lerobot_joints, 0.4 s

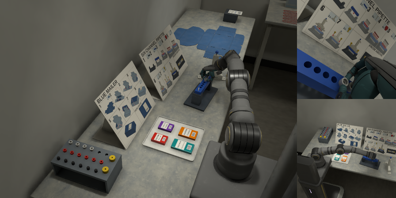R joints 73 70 -10 40 51 58 -75, 306 -562 100, 5 5 -100, 93 -36 3, 5, tips 15 26 91, 15 49 92, 5 37 55. Torso joints 573. Base. Camera 104 736 991, 30 -72 -63, -92 -40 2
{"j1.pos": 72.5, "j2.pos": 69.7, "j3.pos": -9.9, "j4.pos": 39.7, "j5.pos": 50.6, "j6.pos": 58.2, "j7.pos": -74.9, "grip.pos": 6, "thumb_x.pos": 14.8, "thumb_y.pos": 26.0, "thumb_z.pos": 90.8, "index_x.pos": 15.1, "index_y.pos": 49.5, "index_z.pos": 91.9, "middle_x.pos": 5.1, "middle_y.pos": 36.9, "middle_z.pos": 54.7, "t1.pos": 572.6, "forward.pos": 0.0, "left.pos": 0.0, "turn_left.pos": 0.0}

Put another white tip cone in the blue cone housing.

{"j1.pos": 72.6, "j2.pos": 70.0, "j3.pos": -9.8, "j4.pos": 39.5, "j5.pos": 50.6, "j6.pos": 58.1, "j7.pos": -75.0, "grip.pos": 12, "thumb_x.pos": 14.8, "thumb_y.pos": 22.1, "thumb_z.pos": 91.0, "index_x.pos": 15.0, "index_y.pos": 52.2, "index_z.pos": 92.4, "middle_x.pos": 5.1, "middle_y.pos": 36.9, "middle_z.pos": 54.8, "t1.pos": 572.7, "forward.pos": 0.0, "left.pos": 0.0, "turn_left.pos": 0.0}
